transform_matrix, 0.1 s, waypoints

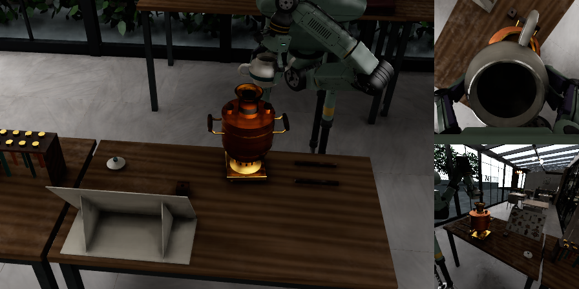R 458 -147 427, 16 -21 -96, -82 -57 -1, 111. Base. Camera 1811 -156 1243, -76 -9 -64, -11 99 0
matrix: 0.545 -0.822 0.164 0.458 -0.794 -0.569 -0.214 -0.147 0.269 -0.014 -0.963 0.427; gripper: 0.111
base: 0.000 0.000 0.000

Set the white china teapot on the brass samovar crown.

matrix: 0.440 -0.890 0.123 0.435 -0.859 -0.457 -0.230 -0.133 0.261 -0.005 -0.965 0.411; gripper: 0.101
